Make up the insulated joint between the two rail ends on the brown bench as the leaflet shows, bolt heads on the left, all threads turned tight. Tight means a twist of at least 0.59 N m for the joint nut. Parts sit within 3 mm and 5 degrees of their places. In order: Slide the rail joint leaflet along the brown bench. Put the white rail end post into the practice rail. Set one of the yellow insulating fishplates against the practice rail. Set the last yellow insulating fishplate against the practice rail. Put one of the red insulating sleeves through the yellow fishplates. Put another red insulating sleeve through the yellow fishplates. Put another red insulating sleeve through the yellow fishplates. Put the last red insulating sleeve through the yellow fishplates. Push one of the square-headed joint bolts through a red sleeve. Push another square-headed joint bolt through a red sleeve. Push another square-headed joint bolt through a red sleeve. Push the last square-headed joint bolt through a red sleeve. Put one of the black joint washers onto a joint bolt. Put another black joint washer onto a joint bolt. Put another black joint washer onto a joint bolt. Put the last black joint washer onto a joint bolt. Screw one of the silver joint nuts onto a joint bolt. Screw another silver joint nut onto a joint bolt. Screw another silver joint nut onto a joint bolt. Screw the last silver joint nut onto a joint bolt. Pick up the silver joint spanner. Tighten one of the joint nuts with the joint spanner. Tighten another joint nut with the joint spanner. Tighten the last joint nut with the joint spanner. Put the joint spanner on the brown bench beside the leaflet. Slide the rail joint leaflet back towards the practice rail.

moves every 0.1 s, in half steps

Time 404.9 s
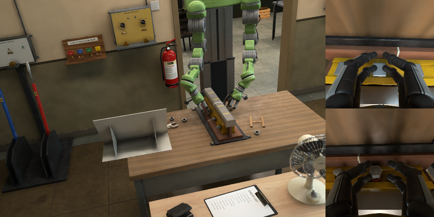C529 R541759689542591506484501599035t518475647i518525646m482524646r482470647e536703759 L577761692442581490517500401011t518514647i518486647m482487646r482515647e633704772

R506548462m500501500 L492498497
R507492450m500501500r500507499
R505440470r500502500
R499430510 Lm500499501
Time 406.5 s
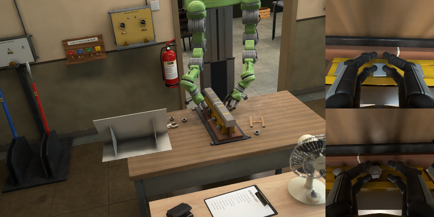C529 R541759689542591506484501599035t518475647i518525646m482525646r482469647e536703759 L577761692442581490517500401011t518514647i518486647m482487646r482515646e633704773

R506548460r500506500 Lm500497501
R507492448r500507499
R505442470r500503500
R499430512r500501500
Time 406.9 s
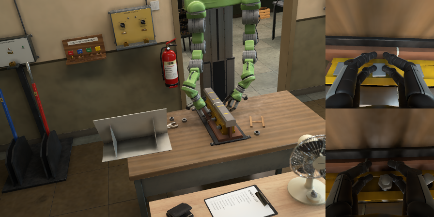C529 R542763682542591508483499599035t518475647i518526646m482529647r482475646e535702752 L577761691442581490517500401011t518514647i518486647m482485646r482513646e633704773

R493450546m500493499 Lm500499501r500501501
R490506555m500491499r500499500 Lr500501501
R493558533m500498500 Lr500501501
R500568496 Lm500498502
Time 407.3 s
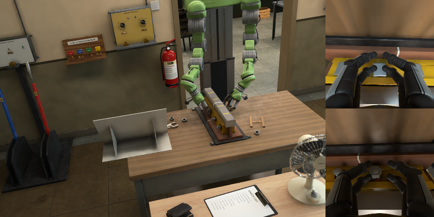C529 R541759689542591506484501599035t518475647i518526646m482524647r482470647e536703759 L577761692442581490517500401011t518514647i518486647m482487646r482514647e633704772

R506548462r500505500
R507494450r500507499
R505444470r500503500
R499430510r500501500 Lm500498501
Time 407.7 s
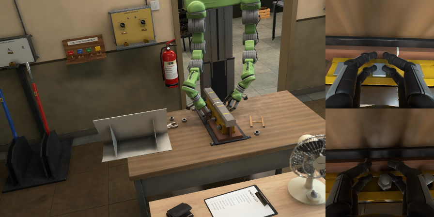C529 R542761682542591508483499599035t518475647i518526646m482531648r482475647e535702753 L577761692442581490517500401011t518514647i518486647m482486647r482513646e633704773

R491452545
R490506555m500492498
R493556533m500498499
R500568496 Lm500497501
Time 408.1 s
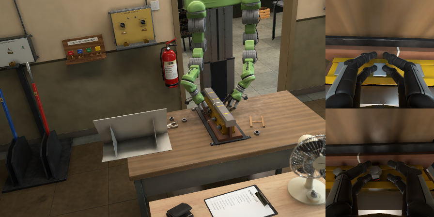C529 R541759689542591506484501599035t518475647i518526646m482525646r482469647e536703759 L577761692442581490517500401011t518514647i518486647m482487647r482514647e633704772

R506548462
R507514450r500507499
R505502470r500502499 Lm500497501
R503500494
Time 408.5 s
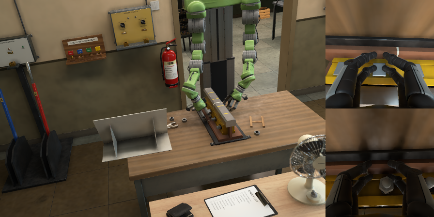C529 R542766682542591508483499599035t518475647i518526646m482526646r482475647e535703752 L577761692442581490517500401011t518514647i518486647m482486647r482513647e633704772

Rm500499500r500499500 Lr500501500
hold
R500488502
R502456502i500499500m500498500
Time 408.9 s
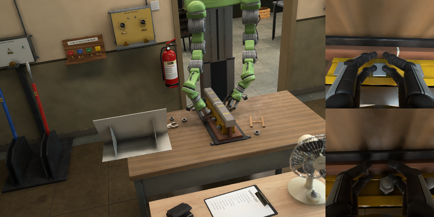C529 R542765682541591507483500599035t518475647i518526646m482527647r482475646e535703752 L577761692442581490517500401011t518514647i518486647m482486646r482514646e633704773

R499428508
R495440532
R489480553m500490498 Lr500501501
R491540545i500501500m500496499
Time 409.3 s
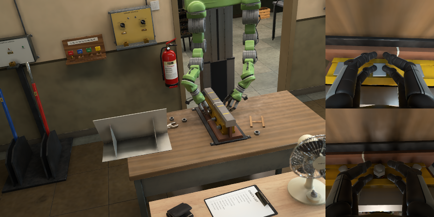C529 R542756688541591506484500599034t518475647i518525646m482525647r482474646e536701758 L577761692442581490517500401011t518514647i518486647m482486647r482514646e633704772

R497568514m500499500
R505560474m500501500r500504500
R507518450r500508499
R506460458m500501500
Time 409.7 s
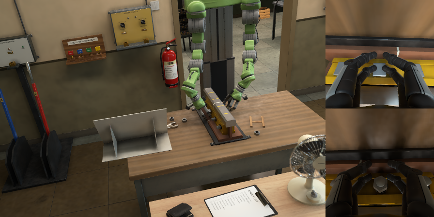C529 R542765684542590508483499599035t518475647i518526646m482525646r482474647e535703754 L577761692442581490517500401011t518514647i518486647m482485647r482514647e633704772

R501430492r500501500
R495440532
R491480553m500491498 Lm500499501
R491540545m500496499
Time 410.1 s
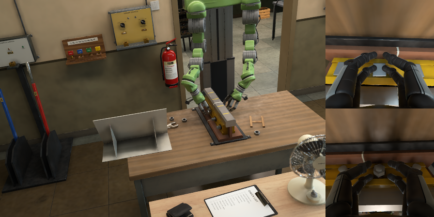C529 R542756688541591507484500599035t518475647i518526646m482526646r482475647e536701758 L577761692442581490517500401011t518514647i518486647m482486647r482514647e633704773

R497568512m500499500 Lm500498501
R503560474
R507520450r500507499
R506460458r500505499
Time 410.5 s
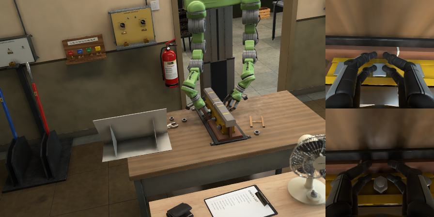C529 R542765684542590508483499599035t518475647i518526646m482525646r482474647e535704754 L577761692442581490517500401011t518514647i518486647m482486647r482514647e633704772

R503430492i500499500r500501500
R495440532 Lr500501500
R490480555m500491498
R491540545 Lm500499501r500501500
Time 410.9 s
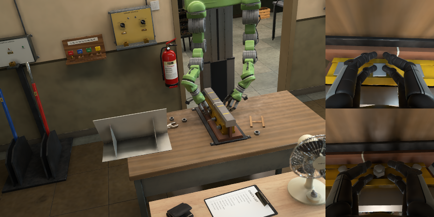C529 R542756688541591507484500599035t518475647i518525646m482526647r482475647e536701758 L577761692442581490517500401011t518514647i518486647m482486647r482514646e633704773

R497568512m500499500 Lm500498501
R503560474
R507520450m500501500r500509499
R506460458r500504499
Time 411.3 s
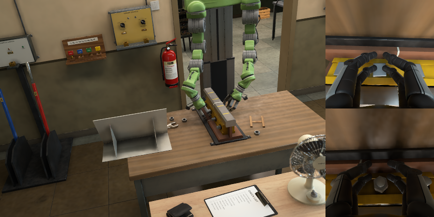C529 R542765686542590507483500599034t518475646i518525646m482525646r482473647e535703754 L577761692442581490517500401011t518514647i518486647m482486647r482514646e633704772

R503430494
R495440532m500495499r500499500 Lr500500501
R490482555m500490498r500499500
R491540545m500496499
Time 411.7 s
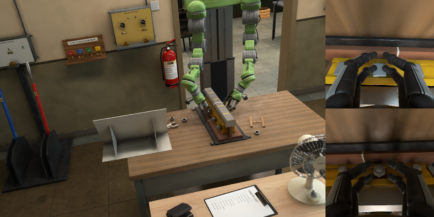C529 R542756688541591507484500599034t518475647i518525646m482526647r482475646e536701758 L577761692442581490517500401011t518514647i518486647m482486647r482514647e633704772

R497568512m500499500
R503560474r500504500
R507522452r500509499
R506462460r500505500 Lm500498501
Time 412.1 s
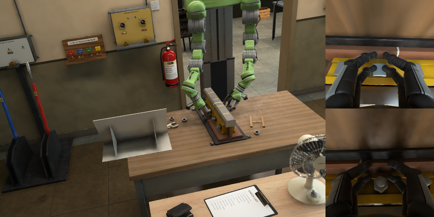C529 R542765686542590507483500599034t518475646i518525646m482525646r482473647e535703754 L577761692442581490517500401011t518514647i518486647m482486647r482514647e633704772

R503430492r500501500 Lr500501500
R495438530
R491478553m500491498
R491540547
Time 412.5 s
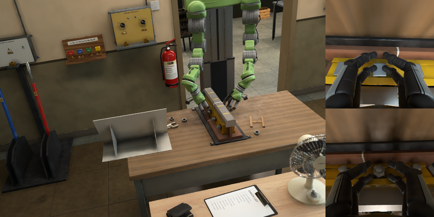C529 R542756688541591507484500599034t518475647i518525646m482526647r482475646e536701758 L577761692442581490517500401011t518514647i518486647m482486647r482514647e633704773

R497570514m500499500
R502564476
R509528455m500501500r500510500
R508460459
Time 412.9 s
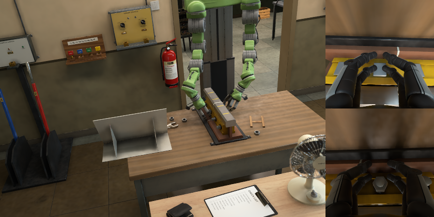C529 R542765686542590507483500599034t519475646i518525646m482525647r482473647e535704754 L577761692442581490517500401011t518514647i518486647m482486647r482514646e633704772

R503430492r500501500
R495440532
R489480553m500489498
R491540545m500496499
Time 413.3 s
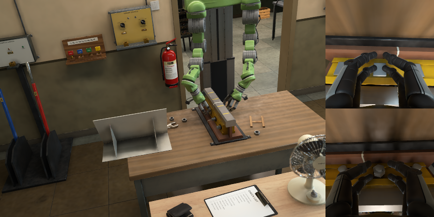C529 R542756688541591507484500599034t518475647i518525646m482526647r482475647e536701758 L577761692442581490517500401011t518514647i518486647m482486647r482514646e633704772

R497568512m500499500
R502564478 Lm500497501
R507520452r500511499
R506460460r500505499
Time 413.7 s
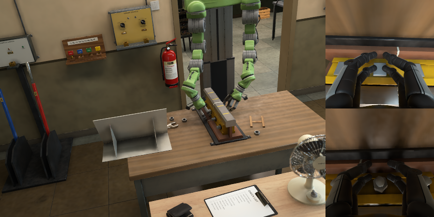C529 R543765684542590508483499599034t518475647i518525646m482525647r482474647e535703754 L577761692442581490517500401011t518514647i518486647m482486646r482514646e633704772

R501432492r500501500 Lr500501501
R495440530
R491480553m500490498 Lr500502501
R491540545m500496499
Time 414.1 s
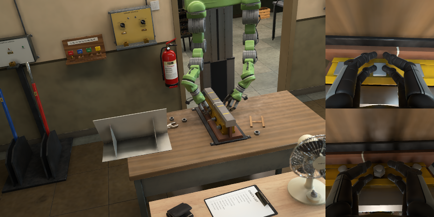C529 R542756688541591507484500599034t518475647i518525646m482526647r482475647e536701758 L577761692442581490517500401011t518514647i518486647m482486647r482514647e633704772

R497568512m500499500
R502566478
R506542460
R506472460r500505500
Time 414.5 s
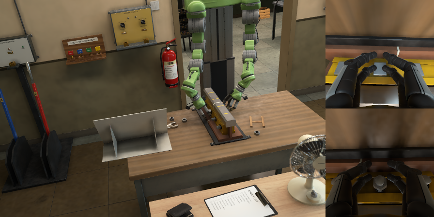C529 R543765684542590507483500599034t519475647i518525646m482525647r482473647e535704754 L577761692442581490517500401011t518514647i518486647m482485647r482514647e633704772

R501432488r500502500
R497436514 Lm500500501
R491470527m500489497r500499500
R486502523m500495499r500499500
